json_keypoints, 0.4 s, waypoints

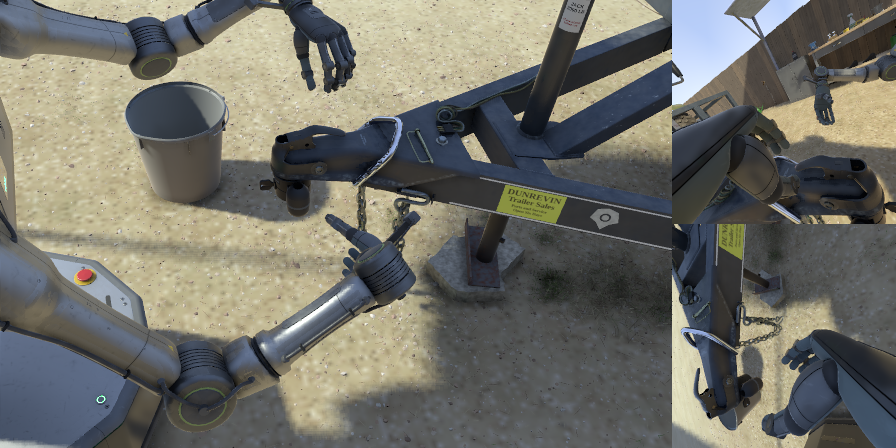R 677 -118 513, -26 95 -19, 53 -3 -85, 86, tips 18 4 148, 25 108 149, 5 108 149, -15 109 145, -33 110 129. L 736 225 614, -1 -45 -89, -36 83 -42, 45, tips 18 -25 148, 25 -87 149, 5 -87 149, -15 -89 145, -33 -91 130. Camera 327 -973 1462, 25 66 -71, 94 -33 3
{"right": {"points": [707.5, -231.6, 536.5, 648.5, -116.5, 558.2, 704.8, -119.5, 468.3], "thumb": [18.0, 3.7, 147.8], "index": [24.9, 107.7, 149.3], "middle": [4.8, 107.6, 149.1], "ring": [-14.8, 108.6, 144.7], "little": [-32.9, 110.1, 128.6]}, "left": {"points": [736.7, 278.7, 721.5, 723.9, 251.8, 600.8, 747.5, 197.7, 627.8], "thumb": [18.1, -24.7, 147.8], "index": [24.9, -87.2, 149.4], "middle": [5.0, -87.4, 149.1], "ring": [-14.8, -88.7, 144.8], "little": [-32.9, -91.1, 129.8]}}

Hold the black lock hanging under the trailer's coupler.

{"right": {"points": [687.4, -103.8, 443.8, 664.2, 2.1, 517.8, 679.6, 24.0, 415.0], "thumb": [18.1, 4.5, 147.6], "index": [24.9, 107.0, 149.3], "middle": [4.8, 107.8, 149.1], "ring": [-14.8, 108.4, 144.7], "little": [-33.0, 110.6, 128.6]}, "left": {"points": [726.7, 303.0, 674.5, 737.1, 230.9, 573.7, 746.1, 190.6, 624.8], "thumb": [18.2, -24.3, 147.9], "middle": [4.9, -87.9, 149.1], "ring": [-14.8, -88.6, 144.7], "little": [-32.8, -90.9, 129.8]}}
